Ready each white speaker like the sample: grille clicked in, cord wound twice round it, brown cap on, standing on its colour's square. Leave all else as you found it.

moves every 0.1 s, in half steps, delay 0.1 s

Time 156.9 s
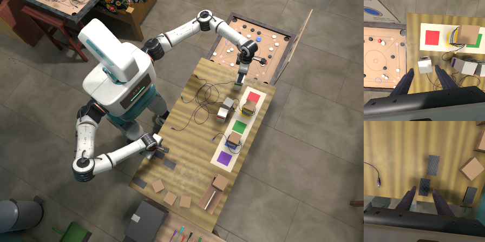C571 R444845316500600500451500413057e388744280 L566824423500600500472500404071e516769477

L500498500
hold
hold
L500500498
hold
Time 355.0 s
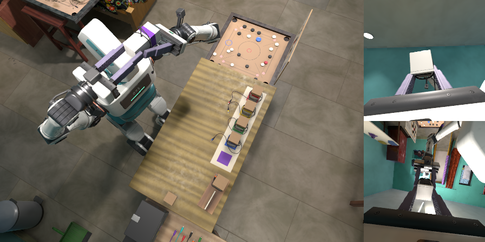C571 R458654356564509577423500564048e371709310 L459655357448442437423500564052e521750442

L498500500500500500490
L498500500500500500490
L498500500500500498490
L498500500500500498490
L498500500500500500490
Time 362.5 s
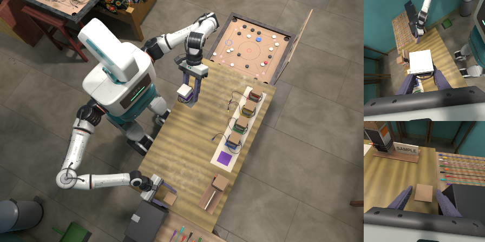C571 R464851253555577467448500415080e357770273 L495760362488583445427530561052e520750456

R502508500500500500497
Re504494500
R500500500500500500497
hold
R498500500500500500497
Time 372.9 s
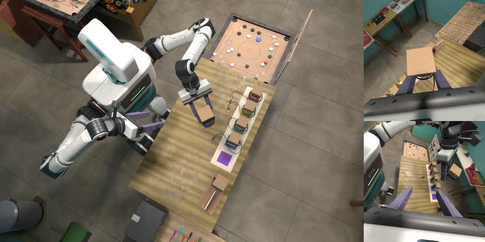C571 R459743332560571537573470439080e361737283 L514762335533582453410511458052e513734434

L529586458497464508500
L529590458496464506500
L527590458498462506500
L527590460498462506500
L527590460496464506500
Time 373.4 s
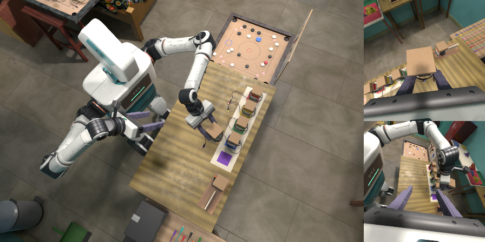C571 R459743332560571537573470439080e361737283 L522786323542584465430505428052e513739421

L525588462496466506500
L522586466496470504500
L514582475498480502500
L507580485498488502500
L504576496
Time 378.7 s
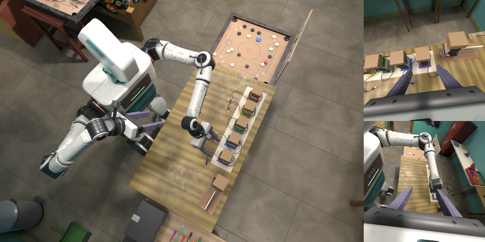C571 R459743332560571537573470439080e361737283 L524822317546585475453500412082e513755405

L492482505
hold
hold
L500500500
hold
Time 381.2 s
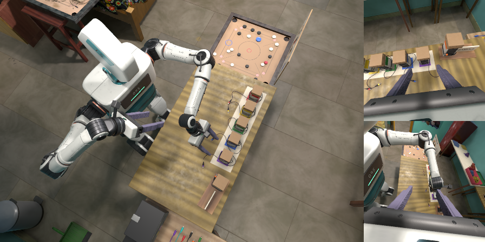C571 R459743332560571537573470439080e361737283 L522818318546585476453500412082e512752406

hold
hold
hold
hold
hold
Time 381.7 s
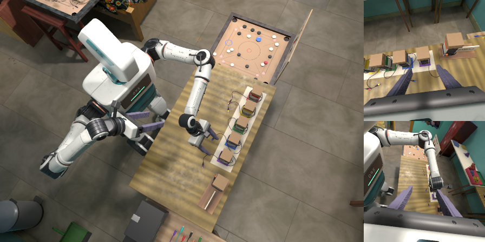C571 R459743332560571537573470439080e361737283 L522818318546585476453500412082e512752406

hold
hold
hold
hold
hold
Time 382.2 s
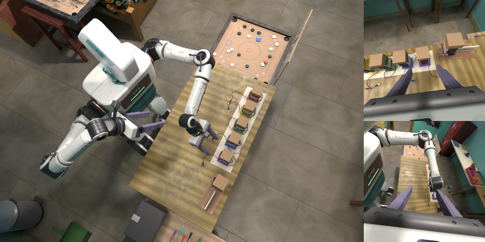C571 R459743332560571537573470439080e361737283 L522818318546585476453500412082e512752406

hold
hold
hold
hold
hold
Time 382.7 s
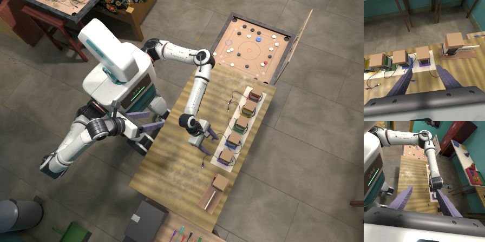C571 R459743332560571537573470439080e361737283 L522818318546585476453500412082e512752406

done
